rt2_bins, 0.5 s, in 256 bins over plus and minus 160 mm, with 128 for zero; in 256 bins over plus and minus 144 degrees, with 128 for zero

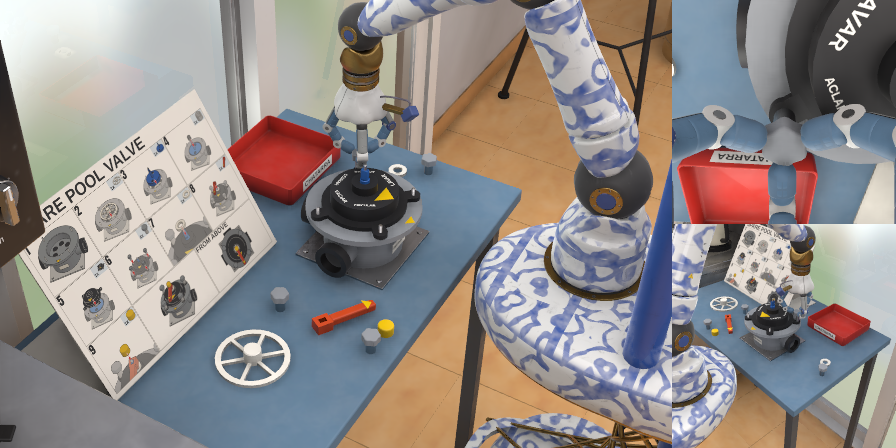R 492 -16 127, 0 -1 -100, 47 88 0, 24, tips 0 -20 131, 18 10 132, -17 8 132. Base. Camera -188 1262 1195, 38 -66 -64, -87 -49 0

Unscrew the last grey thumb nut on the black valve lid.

0 128 128 128 128 128 183 240 128 128 128 128 128 128 128 128 128 128 128 128
